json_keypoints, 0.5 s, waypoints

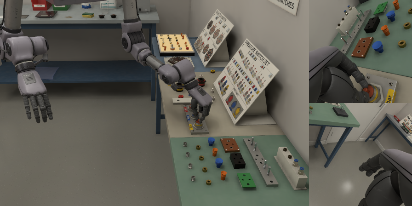R 350 -300 213, 0 0 -100, 100 0 0, 96, tips 15 -12 123, 26 105 124, 5 106 125, -16 106 122, -40 102 103. L 500 304 53, 0 0 -100, -95 -32 0, 0, tips 14 -37 125, 21 -57 126, 5 -43 68, -12 -41 61, -27 -39 55. Base. Camera 1361 -521 781, -72 49 -49, 56 83 1
{"right": {"points": [350.2, -299.9, 333.5, 292.2, -300.0, 213.5, 408.2, -299.8, 213.4], "thumb": [15.0, -12.1, 123.0], "index": [25.9, 105.5, 124.4], "middle": [5.0, 106.4, 125.3], "ring": [-16.1, 106.3, 121.7], "little": [-39.7, 102.1, 103.2]}, "left": {"points": [499.6, 303.7, 173.2, 490.1, 300.6, 53.2, 509.0, 307.1, 53.2], "thumb": [14.2, -36.9, 124.6], "index": [21.3, -57.3, 126.0], "middle": [5.0, -43.4, 67.7], "ring": [-11.5, -41.1, 60.9], "little": [-27.4, -38.7, 54.6]}, "base": [0.0, 0.0, 0.000]}

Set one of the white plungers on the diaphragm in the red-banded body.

{"right": {"points": [350.1, -299.7, 333.5, 292.1, -300.1, 213.5, 408.1, -299.7, 213.5], "thumb": [15.0, -12.0, 123.1], "index": [25.9, 105.4, 124.4], "middle": [5.0, 106.3, 125.3], "ring": [-16.1, 106.2, 121.8], "little": [-39.7, 102.0, 103.2]}, "left": {"points": [516.5, 348.7, 196.8, 497.6, 342.6, 76.8, 535.4, 355.3, 76.8], "thumb": [15.2, -21.8, 124.6], "index": [22.8, -71.2, 126.0], "middle": [5.0, -43.4, 72.8], "ring": [-11.5, -40.1, 64.9], "little": [-27.2, -37.6, 58.8]}, "base": [0.1, -0.1, 0.000]}
